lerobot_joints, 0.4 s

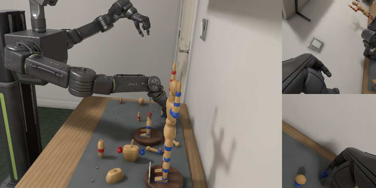R joints 81 20 -90 59 63 -50 52, 706 -83 32, 0 17 -98, 100 0 0, 5, tips 13 27 105, 13 53 105, 6 37 57, -9 35 51, -18 34 46. L joints 116 56 -82 109 83 -63 17, 542 167 371, 42 1 -91, -72 61 -33, 17, tips 13 -19 104, 12 -60 105, 6 -37 62, -8 -33 55, -18 -33 50. Torso joints 586. Base. Camera 672 -1070 538, -10 92 -38, 99 13 6
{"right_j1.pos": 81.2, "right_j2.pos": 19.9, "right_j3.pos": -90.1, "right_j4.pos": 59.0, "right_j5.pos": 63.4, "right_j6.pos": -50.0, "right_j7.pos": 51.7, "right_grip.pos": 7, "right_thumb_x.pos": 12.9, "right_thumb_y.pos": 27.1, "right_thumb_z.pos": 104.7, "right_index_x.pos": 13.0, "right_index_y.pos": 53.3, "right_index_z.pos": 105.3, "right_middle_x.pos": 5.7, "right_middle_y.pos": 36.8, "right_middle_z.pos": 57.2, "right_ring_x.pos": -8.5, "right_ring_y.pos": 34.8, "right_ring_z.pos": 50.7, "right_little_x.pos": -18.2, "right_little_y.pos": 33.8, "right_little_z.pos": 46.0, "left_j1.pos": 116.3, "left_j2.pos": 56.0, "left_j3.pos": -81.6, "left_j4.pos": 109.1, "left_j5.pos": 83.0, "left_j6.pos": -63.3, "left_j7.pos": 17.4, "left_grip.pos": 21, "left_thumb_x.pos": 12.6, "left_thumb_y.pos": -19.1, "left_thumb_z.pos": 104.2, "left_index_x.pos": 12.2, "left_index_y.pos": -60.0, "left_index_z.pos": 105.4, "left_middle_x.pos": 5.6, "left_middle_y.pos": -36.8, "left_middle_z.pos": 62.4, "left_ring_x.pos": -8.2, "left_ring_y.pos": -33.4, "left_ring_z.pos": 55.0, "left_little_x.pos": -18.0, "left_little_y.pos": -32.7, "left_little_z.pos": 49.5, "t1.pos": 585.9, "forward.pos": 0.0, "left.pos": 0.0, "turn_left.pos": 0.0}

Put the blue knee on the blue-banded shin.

{"right_j1.pos": 85.6, "right_j2.pos": 29.5, "right_j3.pos": -87.8, "right_j4.pos": 67.6, "right_j5.pos": 67.8, "right_j6.pos": -54.7, "right_j7.pos": 47.7, "right_grip.pos": 0, "right_thumb_x.pos": 13.6, "right_thumb_y.pos": 33.0, "right_thumb_z.pos": 102.7, "right_index_x.pos": 13.1, "right_index_y.pos": 48.3, "right_index_z.pos": 104.3, "right_middle_x.pos": 5.7, "right_middle_y.pos": 36.8, "right_middle_z.pos": 57.0, "right_ring_x.pos": -8.6, "right_ring_y.pos": 35.1, "right_ring_z.pos": 50.2, "right_little_x.pos": -18.0, "right_little_y.pos": 34.0, "right_little_z.pos": 46.1, "left_j1.pos": 116.3, "left_j2.pos": 55.9, "left_j3.pos": -81.6, "left_j4.pos": 109.0, "left_j5.pos": 83.0, "left_j6.pos": -63.4, "left_j7.pos": 17.4, "left_grip.pos": 21, "left_thumb_x.pos": 12.8, "left_thumb_y.pos": -19.7, "left_thumb_z.pos": 104.2, "left_index_x.pos": 12.2, "left_index_y.pos": -59.8, "left_index_z.pos": 105.4, "left_middle_x.pos": 5.5, "left_middle_y.pos": -36.8, "left_middle_z.pos": 62.5, "left_ring_x.pos": -8.2, "left_ring_y.pos": -33.4, "left_ring_z.pos": 55.0, "left_little_x.pos": -17.8, "left_little_y.pos": -32.6, "left_little_z.pos": 49.2, "t1.pos": 585.6, "forward.pos": 0.0, "left.pos": 0.1, "turn_left.pos": 0.0}
